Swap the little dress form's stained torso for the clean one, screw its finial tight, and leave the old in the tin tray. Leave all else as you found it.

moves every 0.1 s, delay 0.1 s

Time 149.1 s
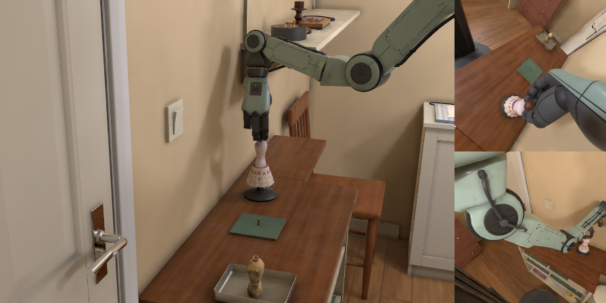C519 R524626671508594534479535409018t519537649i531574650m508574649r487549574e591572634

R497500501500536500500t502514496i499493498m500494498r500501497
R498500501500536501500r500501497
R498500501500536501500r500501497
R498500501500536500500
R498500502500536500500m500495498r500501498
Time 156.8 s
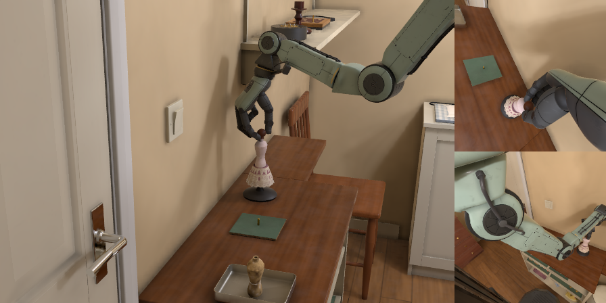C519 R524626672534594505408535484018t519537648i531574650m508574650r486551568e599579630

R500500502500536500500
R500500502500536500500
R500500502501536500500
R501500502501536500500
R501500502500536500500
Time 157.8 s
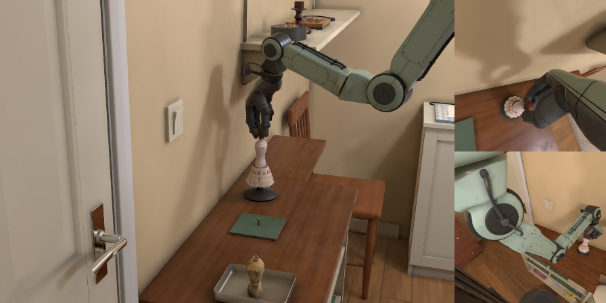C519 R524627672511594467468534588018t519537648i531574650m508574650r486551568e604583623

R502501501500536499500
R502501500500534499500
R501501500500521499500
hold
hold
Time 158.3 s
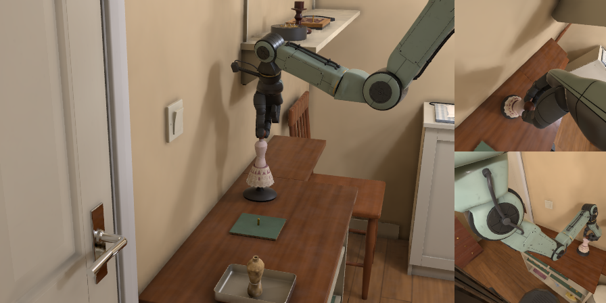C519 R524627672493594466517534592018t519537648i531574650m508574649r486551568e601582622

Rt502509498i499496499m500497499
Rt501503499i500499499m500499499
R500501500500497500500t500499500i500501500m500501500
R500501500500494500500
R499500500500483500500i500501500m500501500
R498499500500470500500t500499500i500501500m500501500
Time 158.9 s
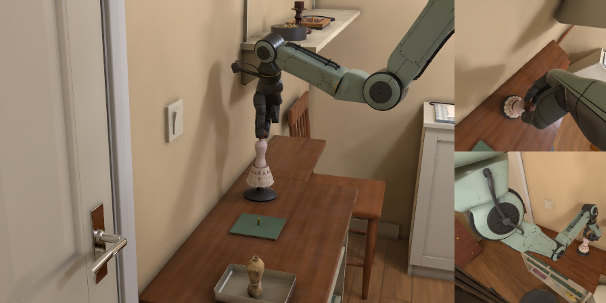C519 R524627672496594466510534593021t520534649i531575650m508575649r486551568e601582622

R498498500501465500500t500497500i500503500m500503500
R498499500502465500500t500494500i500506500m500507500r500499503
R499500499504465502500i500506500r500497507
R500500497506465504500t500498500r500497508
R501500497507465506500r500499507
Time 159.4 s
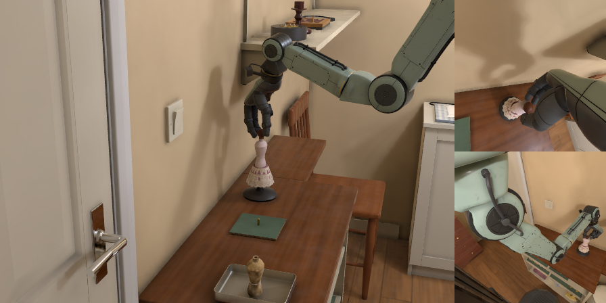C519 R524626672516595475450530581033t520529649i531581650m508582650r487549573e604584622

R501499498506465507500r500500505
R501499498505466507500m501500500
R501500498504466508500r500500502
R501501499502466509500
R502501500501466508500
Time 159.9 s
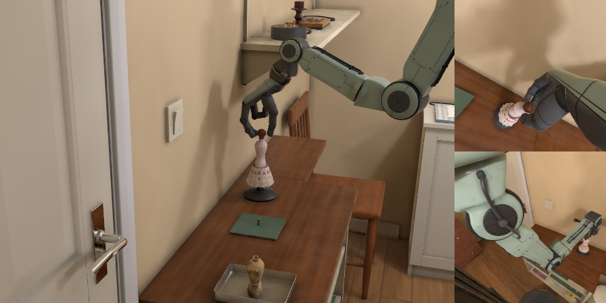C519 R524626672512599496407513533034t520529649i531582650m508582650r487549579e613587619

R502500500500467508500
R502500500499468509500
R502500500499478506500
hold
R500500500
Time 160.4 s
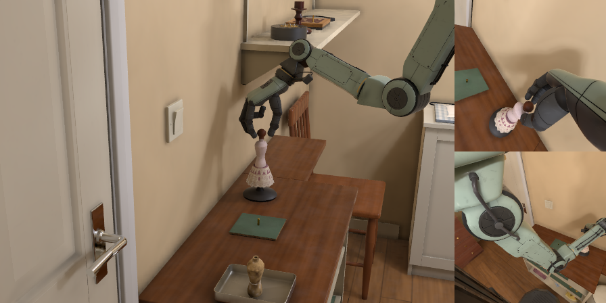C519 R525626672500600500402500482034t520529649i531582650m509582650r487549579e615587624

hold
R500500500500500500500t500501500
R500500500t500504500i500496500m500496500
Rt500508500i500493500m500492500
Rt500510500i500490500m500490500
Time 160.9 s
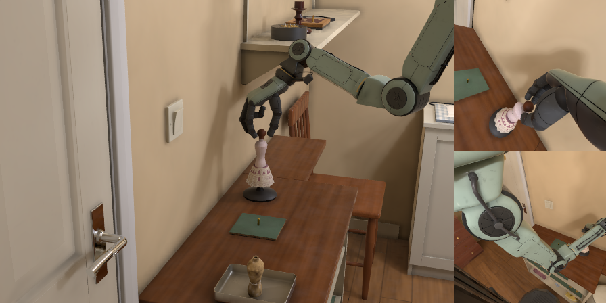C519 R524626672500600500402500482029t520532649i531580650m509580650r487549579e615587625

Rt500502500i499500500m500499500
Rt500505498i499499499m499500499r500500498
Rt501510497i499497499m499497498r500500496
Rt501513497i499494499m499495498
R499499500500501500500t501511497r500500497
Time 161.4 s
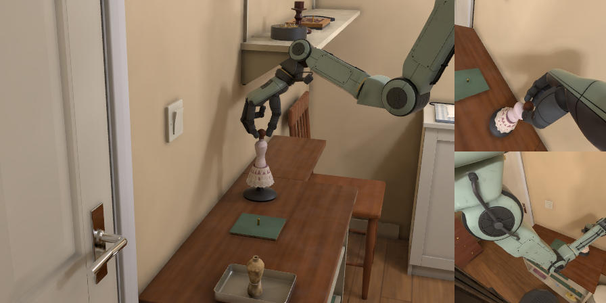C519 R525626672500600500402500483019t520537648i530576650m508575649r487549577e615587625

R499501500500511500500t501512497i499493498m500494498r500500497
R499502500500524500500r500500497
R500503499500531500500t501513496r500501497
R500503499500533500500m500496499r500501497
R499503500501533500500
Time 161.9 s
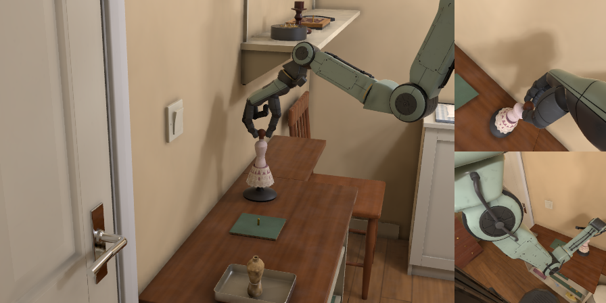C519 R525627672500600499402500519017t519538648i530575649m508574649r487549572e619589619

R499503500501532500500t502513497r500501497
R500503499500531500500
R500503500500531500500
R500503500501532499500t504512497m500495498r500501498
R500503500501532499500
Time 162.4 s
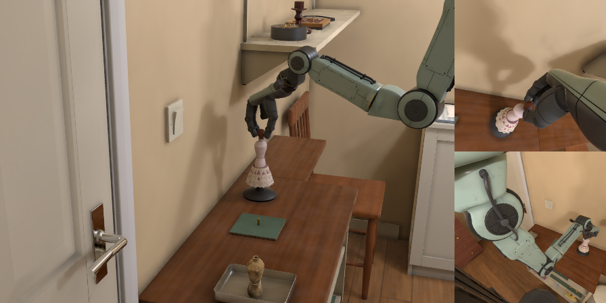C519 R524627671499600499430500571017t517538648i531574649m508574649r487551568e621591612

R499503500500533499500
R499503501500533499500
R500502501501524499500
R500501501501511499500t507512497
hold
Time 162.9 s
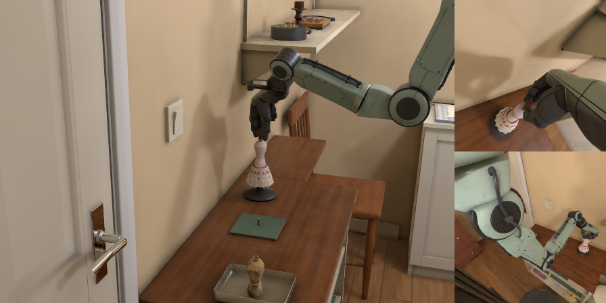C519 R524628671500600500474500597016t517538648i530574649m508573649r486551567e614589611

R500500501500501500500
hold
hold
R499499500500506500500
R499500500500515500500
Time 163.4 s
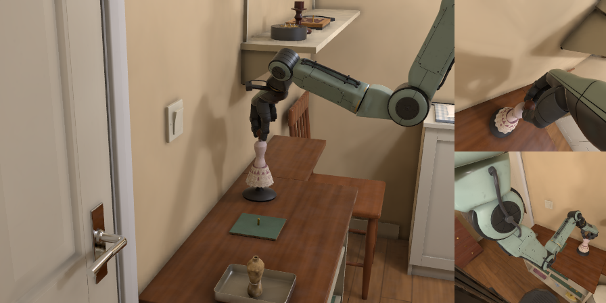C519 R524628671500600500477500597016t519538648i530574649m508572648r486551567e614589611

R499500501500521499500t504513496i499494498
R500499501500523499500
R500499501500517500500
R501498501500508500500
R501498500
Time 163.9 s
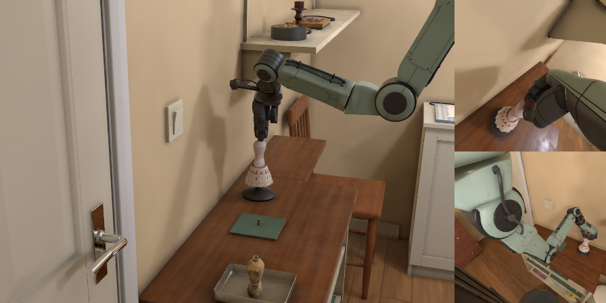C519 R524628671500600500509500600014t519540647i531575649m508572648r486551567e606586612

Rt505510497i499492498
hold
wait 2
R500497499
hold
hold
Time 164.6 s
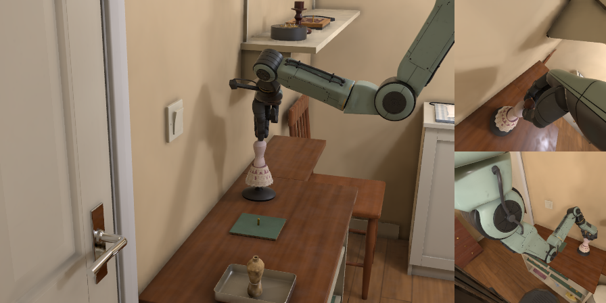C519 R524628671500600500510500600014t520541647i531575650m508572648r486551567e605586612

hold
Ri498490497
hold
R500497500500498500500
R500496500500495500500
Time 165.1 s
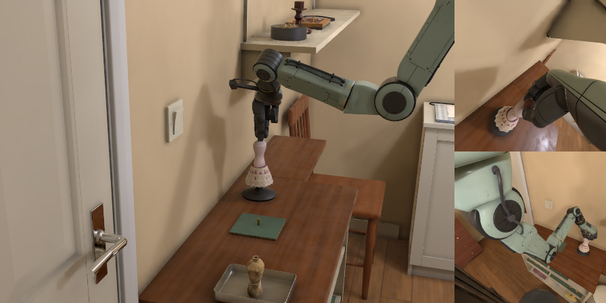C519 R524628671500600500509500600013t521540647i531575650m508571648r486551567e605586612

R501496500500492500500t502510498m500498500
R501497501500489500500
R501497501501488501500
R501498500501488501500
R501499500500490500500t500512497i498489497m500498499
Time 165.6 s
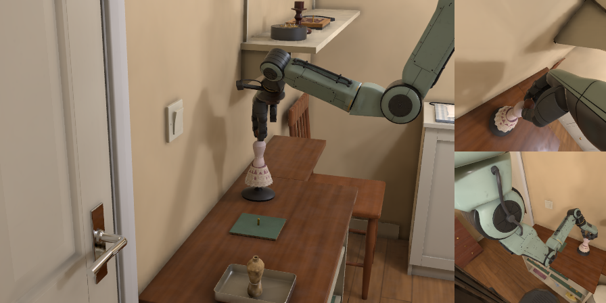C519 R524628671500600500491500600014t522540648i531575650m508571649r486551567e609588611

R501499500500493500500
R501500500
R500500499500499500500
R500500499500499500500
hold
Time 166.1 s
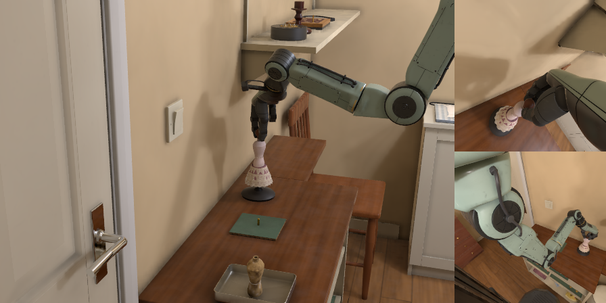C519 R524628671500600500482500598013t522541648i531575650m508570648r486551567e612588611

Rt498512497i498488497m500498500
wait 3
R501500500t498510496i498490496
Rt498509497i499491497m500499500
Rt498508497
Rt499510497i499490497m500499499
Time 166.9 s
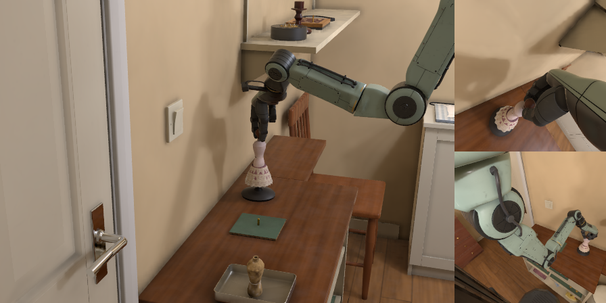C519 R524629671500600500482500598011t521541648i531574650m508570649r486551567e612589611

Rt499511497i498489497
Rt499512497i498488497m500498499
Rt499508498i499492498
Rt500503499i500498499m500499500
R501499501t501500500i500501500m500501500
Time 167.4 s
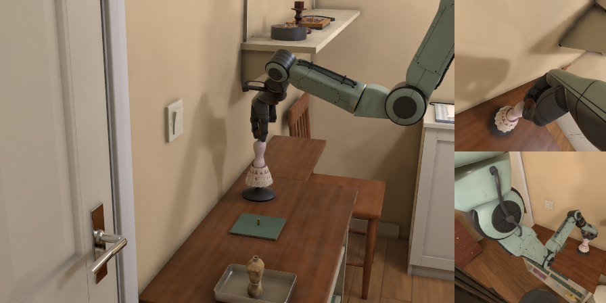C519 R524629671500600500482500598011t520541649i531573650m508569649r486551567e612589611

R501499501500499500500t501500500i500502500
Rt500500499m500502500
R500499500500499500500t500500499i500501499m500502500
R499498500500497500500t500497499i500503499m500504500
R499497500500493500500t499493500i499508500m500509501r500498504
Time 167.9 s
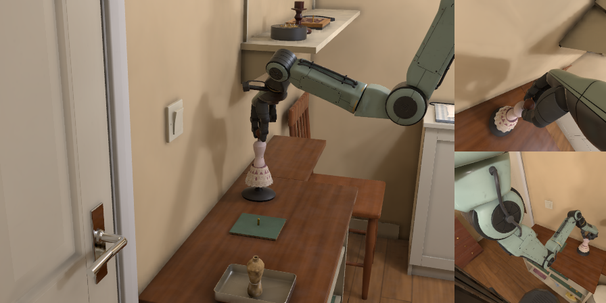C519 R524628672500600500480500598016t521538648i531576650m508572649r486551567e612589611

R499497500500487501500t499489500i499511500m500511501r500497507
R500496500500478501500t499492500i499506500r500498509
R501495500500471500500t500496500i500501500r500499507
R501495500500469500500i500498500r500500505
R501496500500469500500r500500503
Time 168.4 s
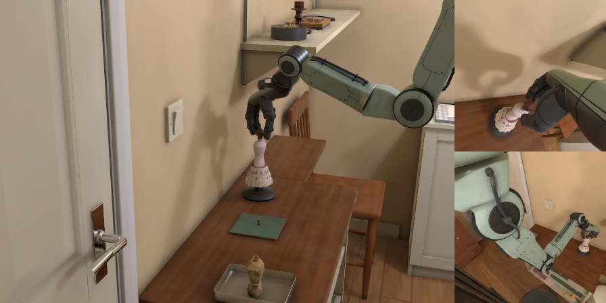C519 R524626672500600500445500583037t519528648i531585650m508583650r487548577e618590611

R501498500500473500500
R500498501499478501500r500500501
R500498501499486501500t500501500
R500499500500493500500
hold
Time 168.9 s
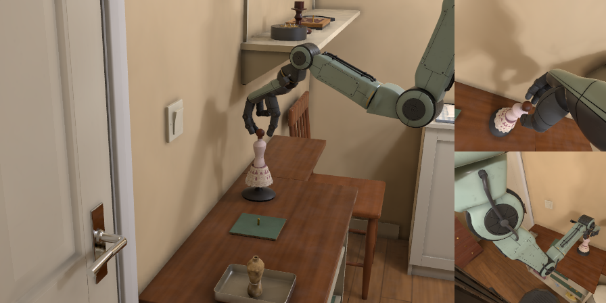C519 R524625672500600500416500555036t520528648i530584650m508583650r487548579e621591613

hold
R500500500499500500500
hold
hold
hold
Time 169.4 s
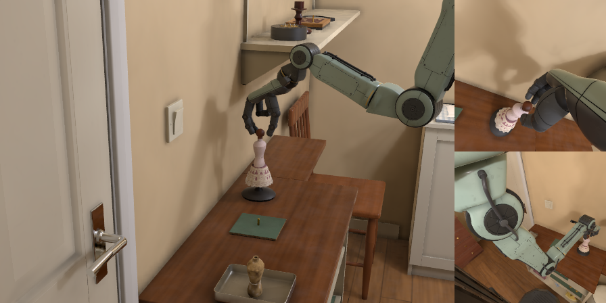C519 R524625672500600500416500554036t520529648i530584650m508583650r487548579e621591613

hold
Rt500501500i500499500m500497500
Rt500504500i500495500m500494500
Rt500508501i500492501m500491500
Rt500510501i500490501m500495500
Rt500506501i500499500m500499500
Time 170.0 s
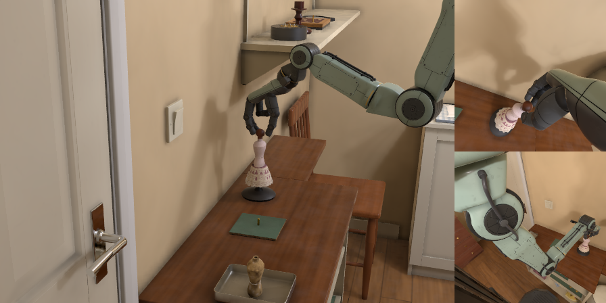C519 R524625672500600500416500554024t520534649i531579651m508577650r487548579e621591613

Rt500500499i500498499m500498499r500500499
R501501499t500505497i499496498m500495498r500500497
Rt501508496i499493497m500494497r500500496
Ri499494498
R500501500500503500500t501508498i499494498m500495498r500500497
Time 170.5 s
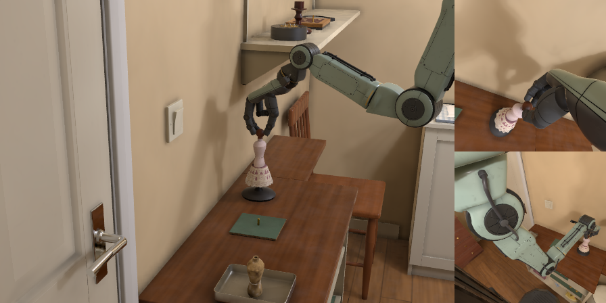C519 R524625672500600500416500554018t520538647i531577650m508575649r487548576e621591613

R499501500500507500500t501509497i499493498m500495498r500500497
R499501500500513500500t501508498i499494499m500496499r500500497
R499502500501518500500t502510497i499494498r500501497
R500502500501521500500m500496498r500501497
R500502500500524500500t504513497i499493498m500493498r500501497
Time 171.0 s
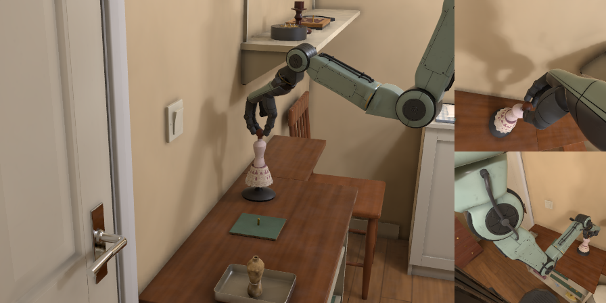C519 R524625672500600500430500571017t517538647i531576649m508574649r487549571e620591612

R499502500500525500500r500501497
R499502500500524500500
R499502500500520499500t507513497r500502498
R499502500500515499500
R498502500500509500500t509513497m500497499
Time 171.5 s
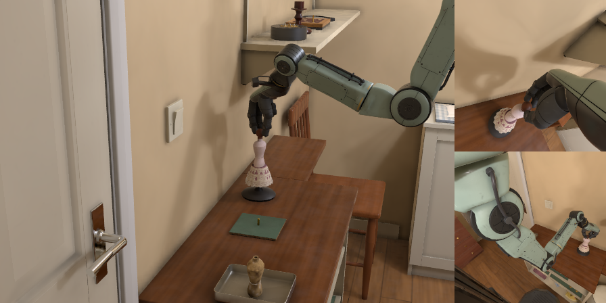C519 R524625672500600500465500594015t515539647i531576649m508571648r486551567e615590611

hold
hold
R499503500500501499500
R498502500500503499500t510518494i498490497m499495498
R498502500500506500500t510520494i498489497m499494498
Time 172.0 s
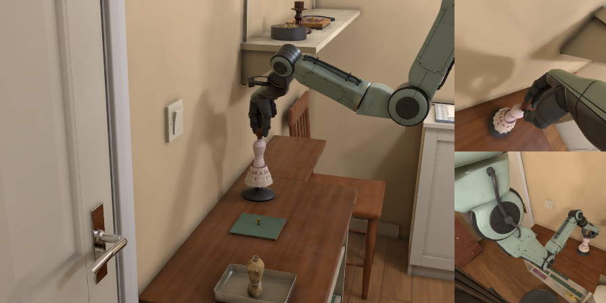C519 R524625672500600500471500596015t516539647i531576649m508570648r486552567e614589611

R498502500500510500500t511522493i498487497m499493498
R499502500499512500500m500495498
R499502501499513500500i497485496m500498499
R500503502500513499500
R500503501500513499500i496484495m500501501
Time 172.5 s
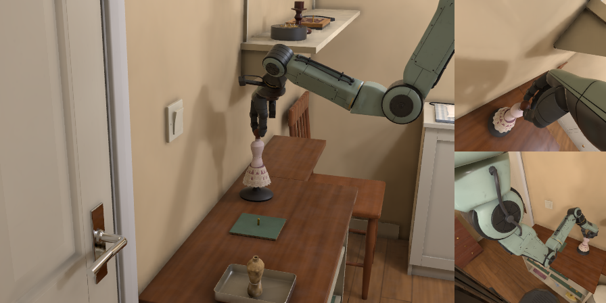C519 R523625672499600500490500600011t519541647i532577650m507565646r486552567e610588611

R501503500499509499500
hold
hold
hold
hold
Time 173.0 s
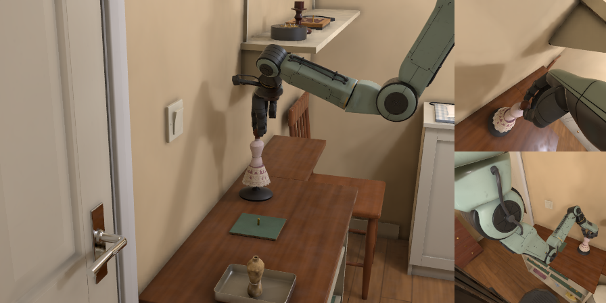C519 R523625672500600500500500600011t519541647i532577651m507565647r486552567e606586612

Rt509519493m500501500
Rt504509497i498492498
R502503500499501500500t499500500i500499500m500499500
Rt500499500i500501500m500501500
R501502500500501499500t500499500
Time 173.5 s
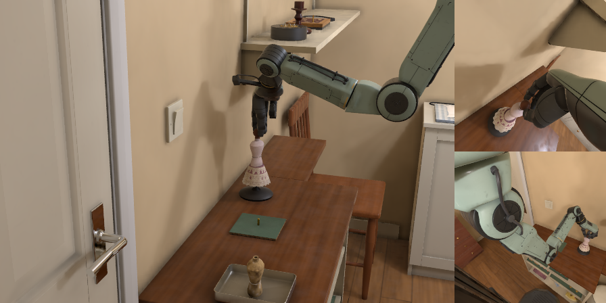C519 R523625672499600500501500600013t518540647i532579651m507566647r486552567e607586612

R501502500500501499500t500499500m500502500
R500500500t500498500i500500499m500502500
Rt500494500i499504499m500506501r500499501
R500498500t501490501i499507499m500514502r500498506
R500491500t501488501i498509500m501516502r500497508
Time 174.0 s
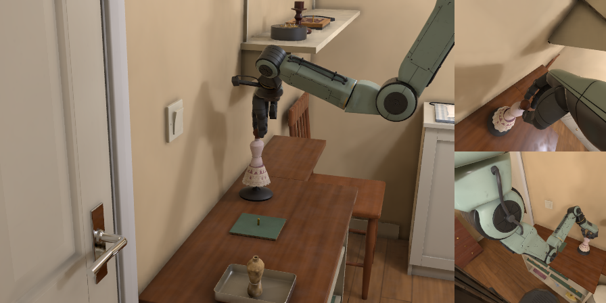C519 R524625672500600500502500600022t518536648i532583650m507571648r487551568e606586612

R500484500500498500500t501488501i499509500m501516501r500497508
R502476499500491500500t500488500i500509500m501513501r500499506
R505471497500484500500t500488500i500509500m500512500r500500504
R513472492500477500500t500491500i500507500m500510500
R521477488500471500500i500503500m500506500
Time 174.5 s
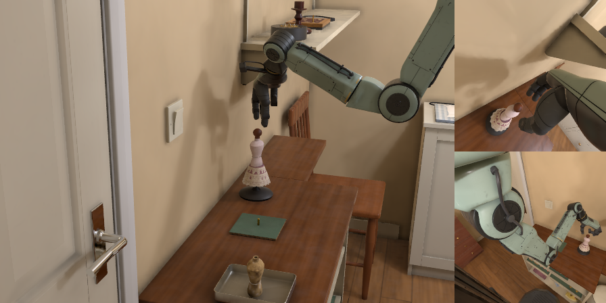C519 R525614671500600500484499599060t519517649i531597650m508595650r487548579e608587612

R527484485499469500500r500500501
R529488483499468500500
R529492482500468500500
R529495482500469500500
R526498485499473500500
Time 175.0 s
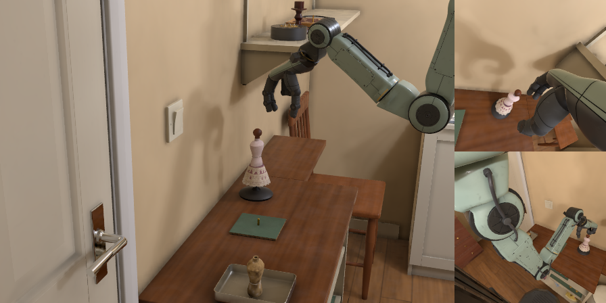C519 R540606662500600501431499573066t519513649i531599650m508599650r487548580e627593607

R521499488499479499500
R511500493499488499500
hold
hold
hold
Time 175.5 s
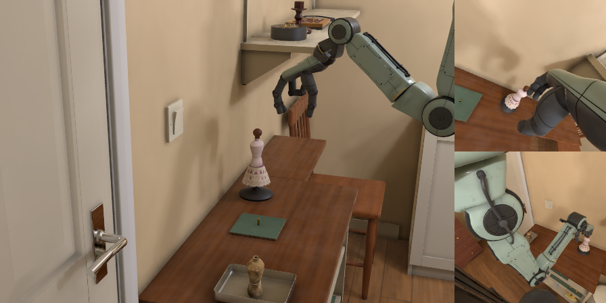C519 R547605657500600500415500552066t519513649i531599650m508599650r487548580e635594604

hold
hold
hold
hold
hold
hold
